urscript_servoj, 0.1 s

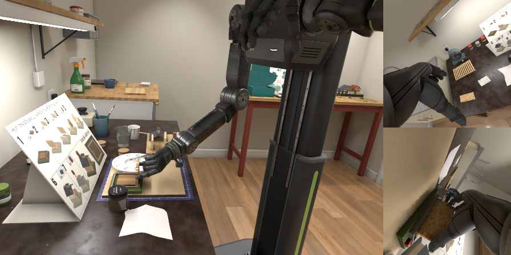R joints -4 -1 -18 69 -21 11 -61, 501 -62 67, 92 -25 -30, 27 96 1, 57, tips 13 -9 104, 13 84 105, 6 38 53, -9 36 47, -18 35 43. L joints -58 81 78 131 79 -77 34, 399 375 486, 0 0 -100, -100 0 0, 81, tips 13 10 103, 18 -89 104, 3 -90 105, -11 -90 102, -24 -88 86. Torso joints 886. Base. Camera 667 704 478, -39 -87 -31, -92 39 7
servoj([-0.0678, -0.0131, -0.3199, 1.2069, -0.3619, 0.1990, -1.0731]) # right
rq_move(74) # right
set_thumb([0.013, -0.009, 0.104]) # right
set_index([0.013, 0.084, 0.105]) # right
set_middle([0.006, 0.038, 0.053]) # right
set_ring([-0.009, 0.036, 0.047]) # right
set_little([-0.018, 0.035, 0.043]) # right
servoj([-1.0118, 1.4135, 1.3580, 2.2933, 1.3811, -1.3395, 0.5856]) # left
rq_move(0) # left
set_thumb([0.013, 0.010, 0.103]) # left
set_index([0.018, -0.089, 0.104]) # left
set_middle([0.003, -0.090, 0.105]) # left
set_ring([-0.011, -0.090, 0.102]) # left
set_little([-0.024, -0.088, 0.086]) # left
set_torso([0.886])
set_base([0.000, 0.000, 0.0000])

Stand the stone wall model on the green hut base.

servoj([-0.0556, -0.0258, -0.3070, 1.1615, -0.3643, 0.2284, -1.0832]) # right
rq_move(122) # right
set_thumb([0.013, 0.003, 0.107]) # right
set_index([0.013, 0.071, 0.107]) # right
set_base([0.000, 0.000, -0.0001])
